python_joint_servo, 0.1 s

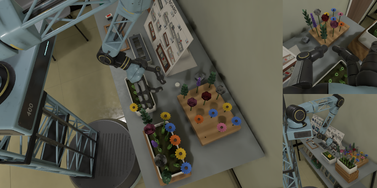R joints -28 82 19 124 52 -83 101, 496 213 195, 75 -27 -61, -38 -93 -4, 12, tips 0 -19 176, 30 124 157, 0 17 178, -30 124 157. Torso joints 884. Camera 568 -251 1094, -16 42 -90, 99 4 -16
arm.servo_j([-0.484, 1.428, 0.338, 2.158, 0.905, -1.448, 1.766])
arm.gripper.move(0.012)
arm.move_thumb(0.000, -0.019, 0.176)
arm.move_index(0.030, 0.124, 0.157)
arm.move_middle(0.000, 0.017, 0.178)
arm.move_ring(-0.030, 0.124, 0.157)
torso.move(0.884)

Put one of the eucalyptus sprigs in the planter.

arm.servo_j([-0.504, 1.462, 0.270, 2.085, 0.820, -1.404, 1.672])
arm.gripper.move(0.013)
arm.move_thumb(0.000, -0.018, 0.176)
arm.move_index(0.030, 0.124, 0.158)
arm.move_middle(0.000, 0.016, 0.178)
arm.move_ring(-0.030, 0.124, 0.158)
